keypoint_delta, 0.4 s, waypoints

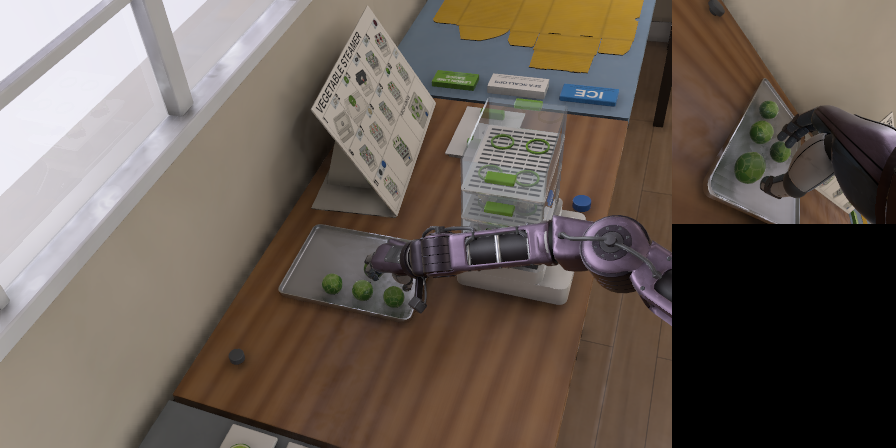R -26 982 906, 2 94 34, -85 -17 50, 45, tips 13 10 104, 20 68 105, 5 68 105, -9 34 55, -18 33 50. Base. Camera 1057, -9 67 73, 99 13 0

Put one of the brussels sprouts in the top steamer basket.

R500545501496499504505500500t500500500i500500500m500500500l499500500 B500500500
